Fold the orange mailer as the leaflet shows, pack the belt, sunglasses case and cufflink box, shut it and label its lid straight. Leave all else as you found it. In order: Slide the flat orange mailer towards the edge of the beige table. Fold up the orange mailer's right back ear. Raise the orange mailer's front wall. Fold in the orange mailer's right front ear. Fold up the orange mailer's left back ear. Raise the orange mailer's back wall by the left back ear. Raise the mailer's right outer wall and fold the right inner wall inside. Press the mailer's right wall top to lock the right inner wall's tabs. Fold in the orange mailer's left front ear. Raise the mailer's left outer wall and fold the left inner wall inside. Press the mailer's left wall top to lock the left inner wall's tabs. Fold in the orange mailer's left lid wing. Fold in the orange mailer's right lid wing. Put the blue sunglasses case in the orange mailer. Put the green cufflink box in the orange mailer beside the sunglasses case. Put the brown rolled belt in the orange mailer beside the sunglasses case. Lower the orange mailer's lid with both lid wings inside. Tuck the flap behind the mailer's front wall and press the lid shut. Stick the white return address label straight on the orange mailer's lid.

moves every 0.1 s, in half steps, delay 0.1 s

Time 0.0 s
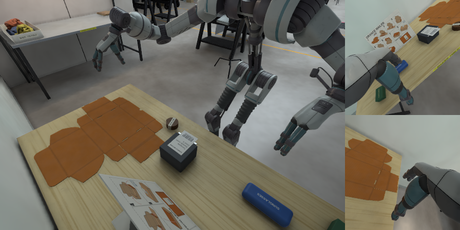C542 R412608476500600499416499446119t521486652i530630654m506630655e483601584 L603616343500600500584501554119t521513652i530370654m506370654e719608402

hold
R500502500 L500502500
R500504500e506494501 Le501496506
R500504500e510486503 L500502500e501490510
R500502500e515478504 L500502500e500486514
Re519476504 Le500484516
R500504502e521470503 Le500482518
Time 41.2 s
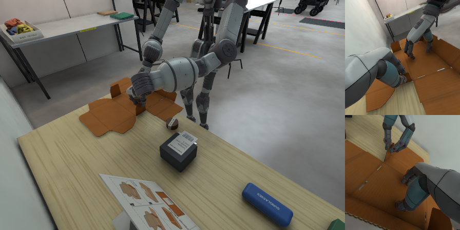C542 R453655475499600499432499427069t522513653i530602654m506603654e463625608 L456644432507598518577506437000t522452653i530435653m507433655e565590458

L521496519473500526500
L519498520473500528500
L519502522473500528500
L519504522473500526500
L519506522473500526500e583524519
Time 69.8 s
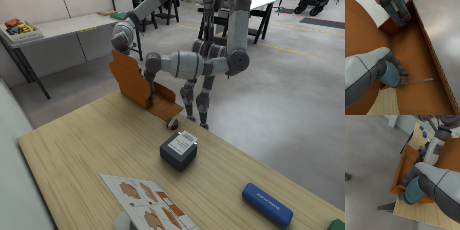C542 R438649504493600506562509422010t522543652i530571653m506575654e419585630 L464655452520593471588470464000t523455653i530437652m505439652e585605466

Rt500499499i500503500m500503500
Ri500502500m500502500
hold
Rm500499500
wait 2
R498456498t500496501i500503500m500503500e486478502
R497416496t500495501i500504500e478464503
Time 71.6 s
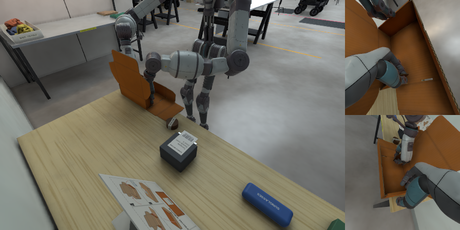C542 R435634501493600506516507402044t522526653i530590654m506590655e418583635 L464655452520593471588470464000t523455653i530437652m505439652e585605466

R490502489496538503500
R493502491499538504500
R493502491499538504500
R490502489497538504500
R490502489497538504500
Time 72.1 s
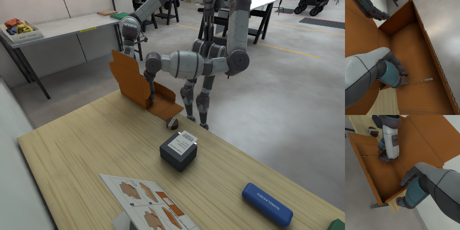C542 R433634499493600506480504402044t522526653i530590654m506590655e422589634 L464655452520593471588470464000t523455653i530437652m505439652e585605466

R492502489499536504500e515522478
R490502489499536504500e515520476
R490502489499538504500e517524474
R493502491499538504500
R492504489499538504500
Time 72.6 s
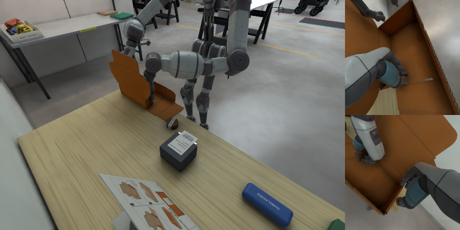C542 R431633496493600506447501415044t522526653i530590654m506590655e427596628 L464655452520593471588470464000t523455653i530437652m505439652e585605466

R490502489499538504500
R492502489499534504500
R495502493498522502500
hold
hold
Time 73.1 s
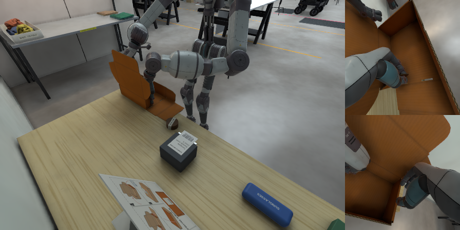C542 R429633494492600505424497435044t522526653i530590654m506590655e432602621 L464655452520593471588470464000t523455653i530437652m505439652e585605466

hold
R498512498
R497520496
R497524496
R498520498
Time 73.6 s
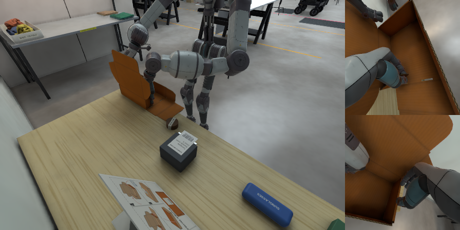C542 R429635494492600506423497436044t522526653i530590654m506590655e432603621 L464655452520593471588470464000t523455653i530437652m505439652e585605466

R498514498
hold
hold
hold
R498518500
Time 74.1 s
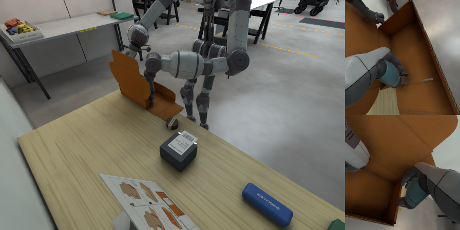C542 R429636494492600506424498436044t521526653i530590654m506590655e433603621 L464655452520593471588470464000t523455653i530437652m505439652e585605466

R498524500
R498530500
R496534501t501499501i500501501e501502508
R496540501
R496544503t502499501
